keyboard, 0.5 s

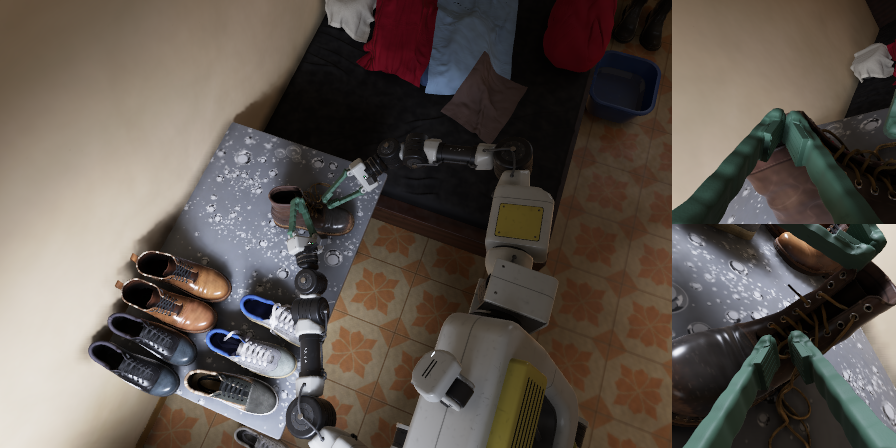R -77 1436 664, -81 34 -48, -56 -71 44, 10. L -165 1352 622, -18 -4 98, 69 71 15, 0. Camera 1540, -3 93 38, 100 4 0

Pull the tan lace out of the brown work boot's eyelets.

R> d3 r8 s12 k6 e15 l7
